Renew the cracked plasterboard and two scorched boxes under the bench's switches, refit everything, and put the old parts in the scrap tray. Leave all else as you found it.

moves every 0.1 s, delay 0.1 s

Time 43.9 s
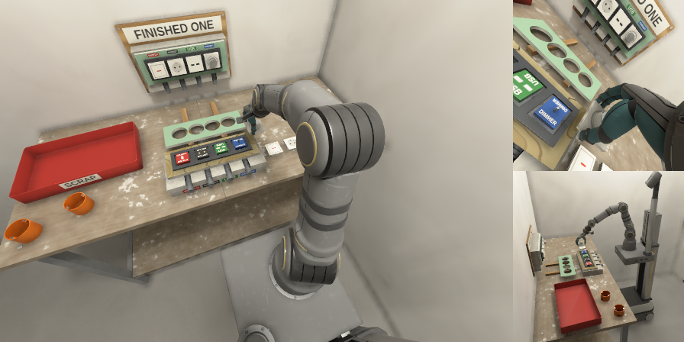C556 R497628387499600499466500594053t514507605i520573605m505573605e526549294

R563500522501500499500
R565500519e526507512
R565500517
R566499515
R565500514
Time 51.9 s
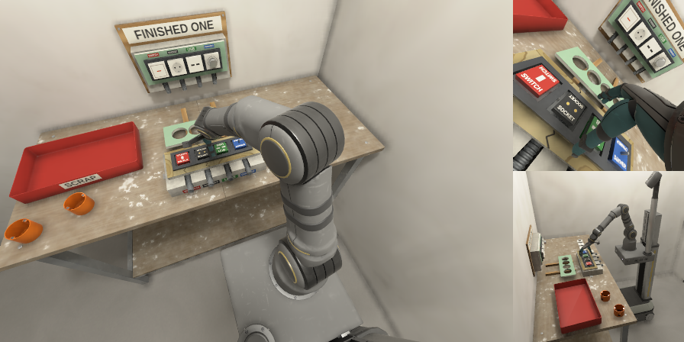C556 R459635370500600500466500594081t513489603i520589604m506590605e514550294

R501515500
hold
hold
hold
hold
hold
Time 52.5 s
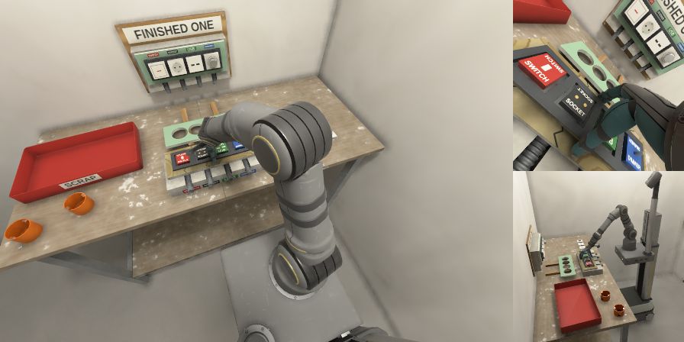C556 R459643369500600500466500594081t513489603i520589604m506590605e512552296

Rt500505501i500495501m500495500
hold
Rt499506501i500494500m500495500
Rt499502501i500499500m500495500
Rm500495500
Rt500506501i500497501m500499500
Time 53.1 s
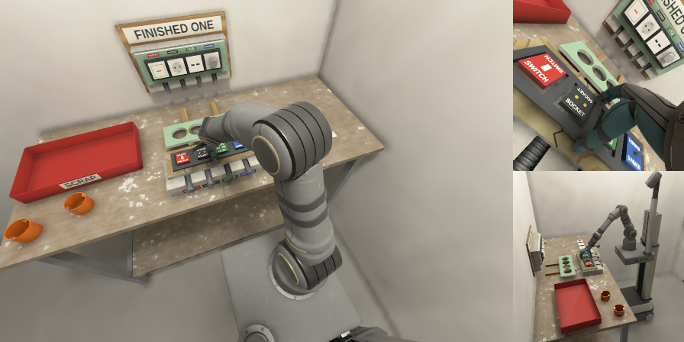C556 R459643370500600500466500594079t513492604i520584605m506584605e512552296

Rt501514502i499493501m500497500
Rt501520502i499491501m500493500
Rt501520502i499490501m500491500
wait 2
R500489500
R501478501
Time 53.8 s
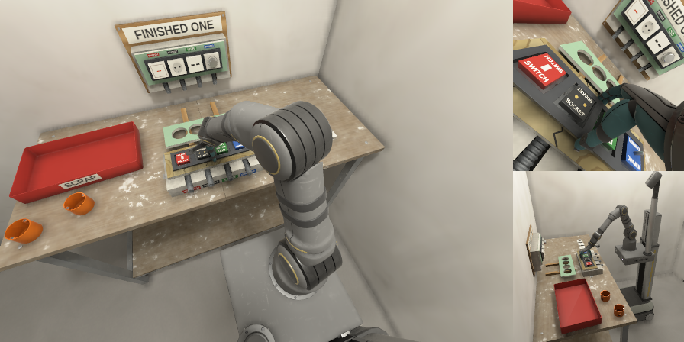C556 R459643370500600500466500594076t513495604i520583605m506584605e512552296

R505468503
R512466507
R527473516
R542482526
R555492532
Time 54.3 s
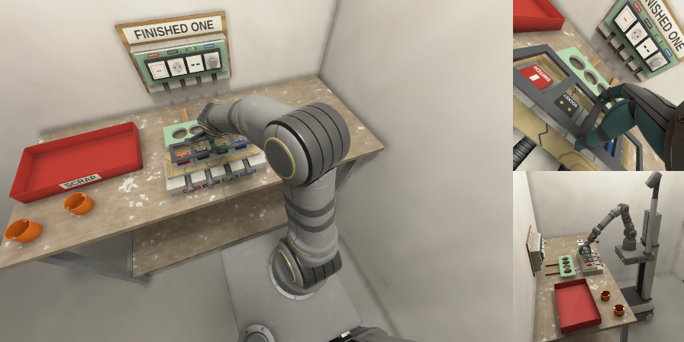C556 R461633371500600500466500594076t513495604i520583605m506584605e516549292

R560497534
R562499531
R563500528
R564499523t499518502i500490502
R566500519e525502505
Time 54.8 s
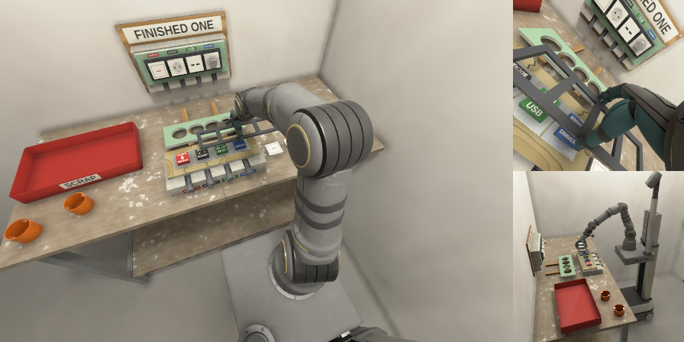C556 R483630383499600499466500594076t513495604i520583605m506584605e524550295

R568500514e526502502
R569500509e526502500
R569499505e524501497
R569499501e523501496
R569500498t502518502m499491501e522502495
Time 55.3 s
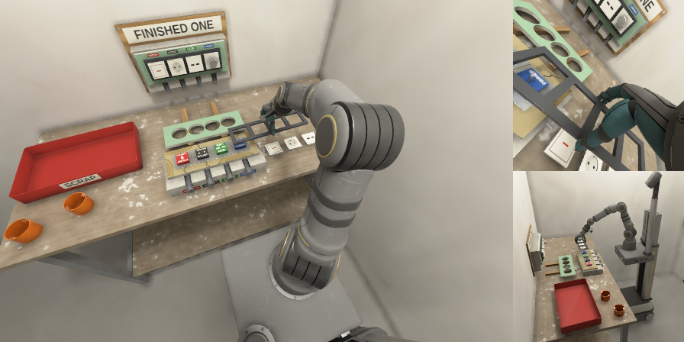C556 R511630390499600500466500594076t512495604i520583605m506584605e534550296

R569500495e522502494
R568500492
R567500489
R566503486
R565507484
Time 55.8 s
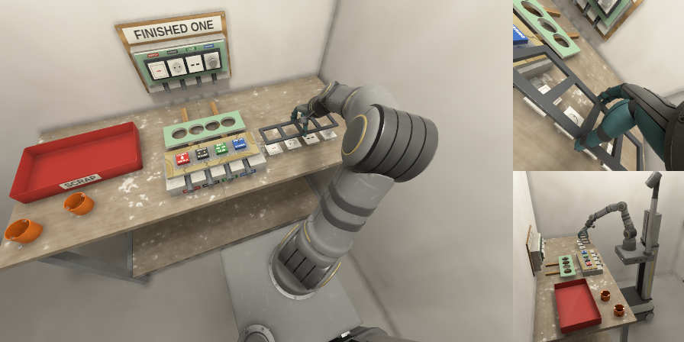C556 R542630388499600500466500594076t513495604i520583605m505583606e543551294

R561518484
R555530485
R542543489
R530551493
R516551496500500499500
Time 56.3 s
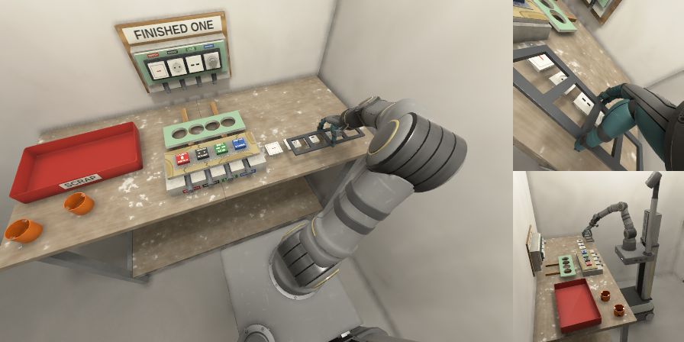C556 R567639382499600500466500594076t513495604i520583605m505583606e554555293

R507545498
R502536499
R500528500
R500517500
R499508500
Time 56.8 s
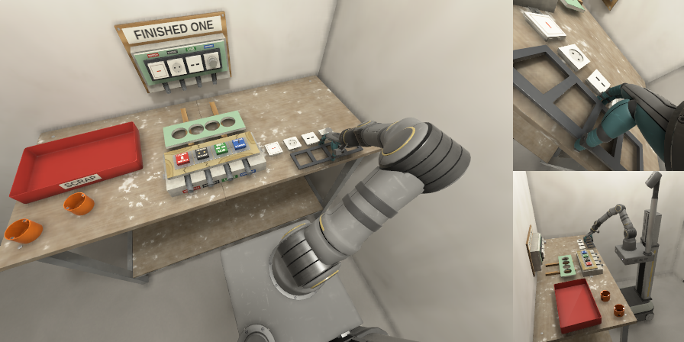C556 R571657380500600500466500594076t513495604i520583605m505583606e564563297

hold
hold
R500500501
hold
hold
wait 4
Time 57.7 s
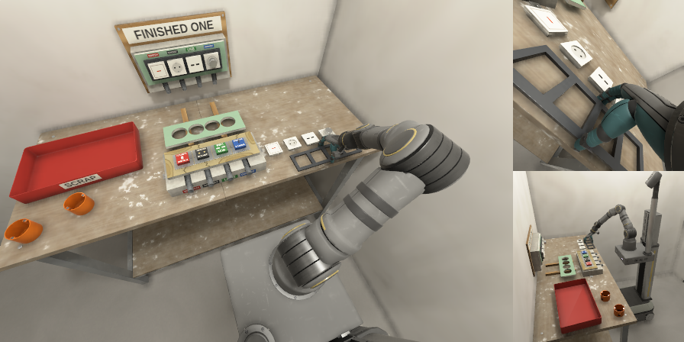C556 R572659381500600500466500594076t513495604i520583605m505583606e565564298

hold
Rt500517502i499490501m500492500
R500500500500500500500t500508501i500495501m500496500
Rt500499500i500501500m500501500
hold
Rt500499500i500502500m500502500
Rt500499500i500502500m500502500
Rt500498499i500503499m500504500
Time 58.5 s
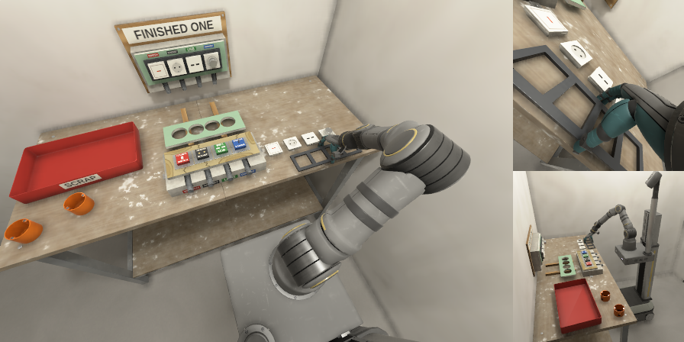C556 R572659380500600500466500594080t513492604i520585605m506584605e565564297

Rt500497499i500503499m500504500
hold
Rt500499500
hold
hold
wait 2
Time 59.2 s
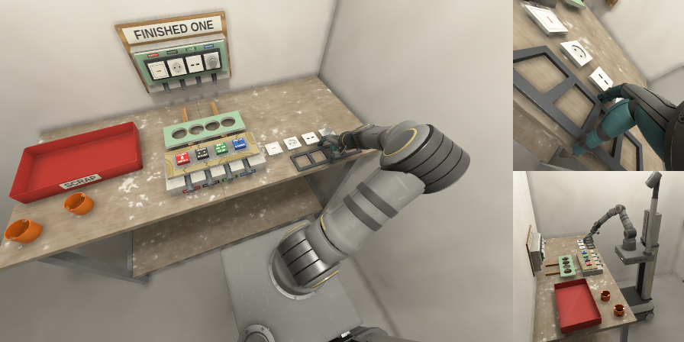C556 R572659380500600500466500594081t513489603i520589604m506589605e565564298

hold
R499490501
R499476501
R495458501
R490446502
R479443506
R466448510
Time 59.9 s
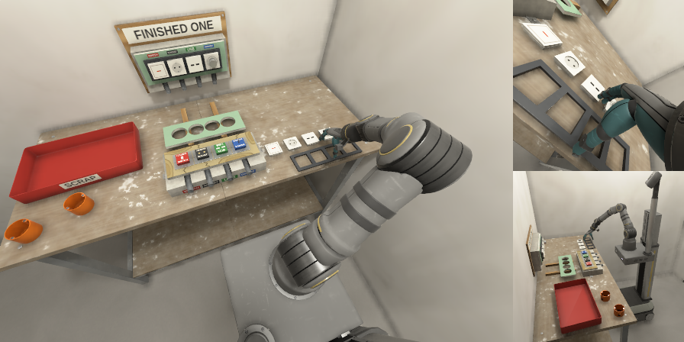C556 R571650381500600500466500594081t513489603i520589604m506589605e559559295

R453462514
R444477516
R438490516
R435496516
R434499514
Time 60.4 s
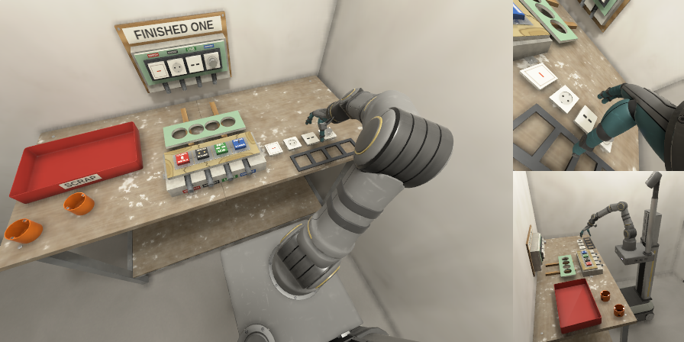C556 R552632386500600500466500594081t513489603i520589604m506589605e547552294

R433500512
R433500509
R433499505
R434499500
R434500493
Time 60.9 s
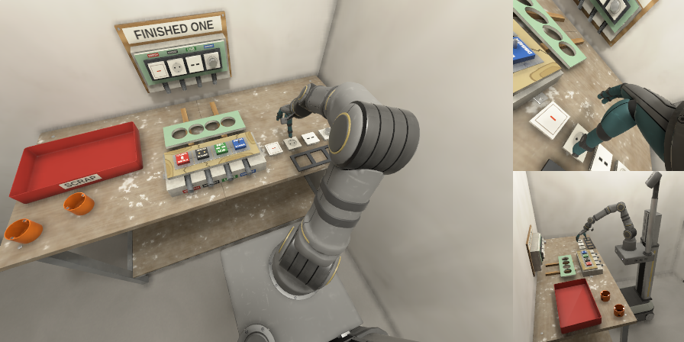C556 R524632390500600500466500594081t513489603i520589604m506589605e537551296

R435500486
R436500481
R439500477
R443500476
R455503479
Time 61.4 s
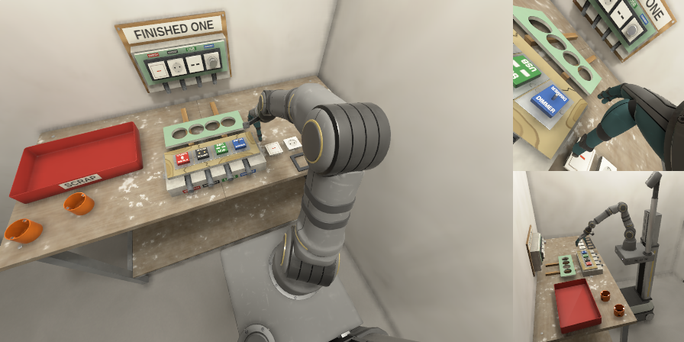C556 R497632385500600500466500594081t513489603i520589604m506589605e527549294

R469509485
R484510492
R494508497
hold
hold
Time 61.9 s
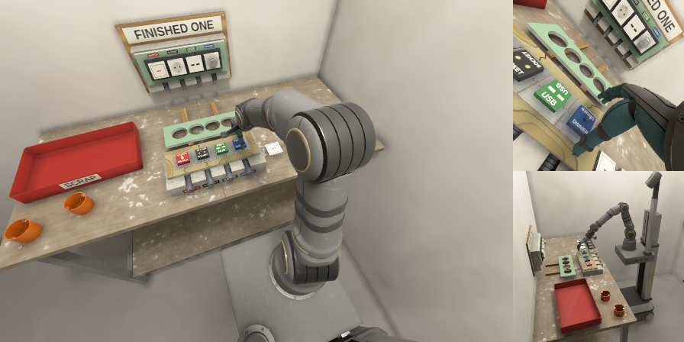C556 R484635379500600500466500594081t513489603i520589604m506589605e523549293

hold
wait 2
R500508501t500503501i500493501m500497500
R500516501t500509501i500488501m500492500
R500521501t500512501i500486501m500489500
R500518500t500512500i500495500m500489500
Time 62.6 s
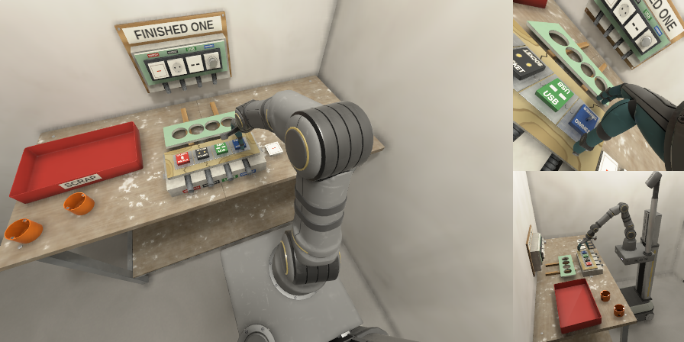C556 R484637379500600500466500594078t513493604i520582605m506586605e522549294

R501511500t500504500i500495500m500495500
Rt500505500m500495500
Ri500499500m500499500
Rt500509500i499498500m500497500
Rt500501500i500499500m500499500
